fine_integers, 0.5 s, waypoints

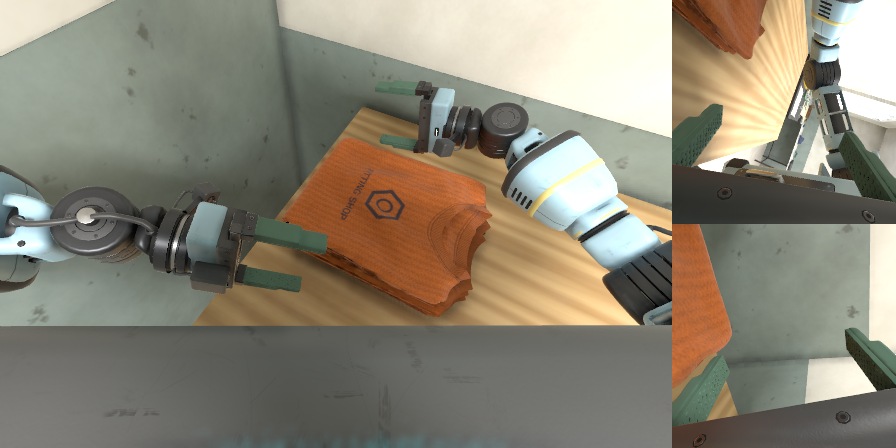R 651 -96 175, 43 89 -18, 3 18 98, 110. L 304 40 232, -6 -95 -31, -1 -31 95, 110. Base. Head 0 57. Camera 144 0 572, 54 0 -84, 0 -100 0
65059,-9619,17465,4324,21491,17803,11000,30351,4022,23229,18907,-542,-454,11000,0,0,0,-14,9988

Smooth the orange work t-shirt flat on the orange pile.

66132,-8684,16243,5057,21433,18024,11000,29177,4512,23498,19113,-134,-175,11000,-3,-2,0,-10,9988
